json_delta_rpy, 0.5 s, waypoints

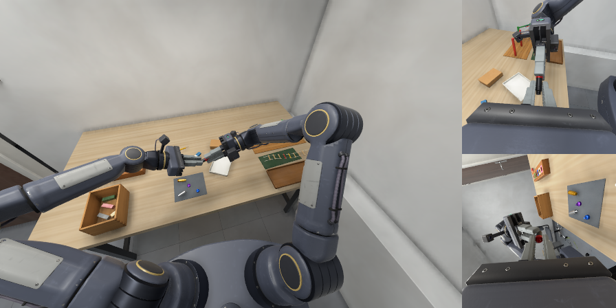R 456 25 191, -24 94 -24, -11 -27 -96, 15. L 446 64 192, 23 -85 -47, -97 -26 0, 13. Camera 50 -10 676, 65 -9 -76, -14 -99 0

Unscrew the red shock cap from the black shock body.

{"right": {"position": {"x": -0.1, "y": 0.6, "z": 0.3}, "rotation": {"roll": 10.5, "pitch": -58.4, "yaw": 10.5}, "grip": 0.00}, "left": {"position": {"x": -0.2, "y": -0.6, "z": -0.3}, "rotation": {"roll": 0.0, "pitch": 0.2, "yaw": -0.1}, "grip": 0.00}}
